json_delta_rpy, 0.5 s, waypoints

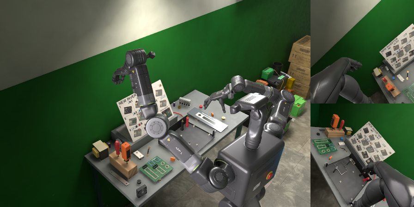R 401 -251 333, 0 0 -100, 87 50 0, 96, tips 15 -12 123, 21 106 124, 4 106 125, -13 107 122, -28 104 102. L 543 275 643, 0 0 -100, -100 0 0, 96, tips 15 12 123, 21 -106 124, 4 -106 125, -13 -107 122, -28 -104 102. Base. Camera -464 930 1375, 63 -52 -57, -64 -77 -1

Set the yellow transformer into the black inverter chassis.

{"right": {"position": {"x": 0.0, "y": 0.0, "z": 0.1}, "grip": 0.75, "thumb": {"thumb_x": -0.1, "thumb_y": 0.1, "thumb_z": 0.0}, "index": {"index_x": -4.7, "index_y": 0.0, "index_z": 0.0}, "middle": {"middle_x": 1.4, "middle_y": -61.1, "middle_z": -40.7}, "ring": {"ring_x": 2.0, "ring_y": -64.9, "ring_z": -35.8}, "little": {"little_x": 6.3, "little_y": -58.0, "little_z": -11.6}}, "left": {"position": {"x": -0.3, "y": 0.1, "z": 0.2}}}
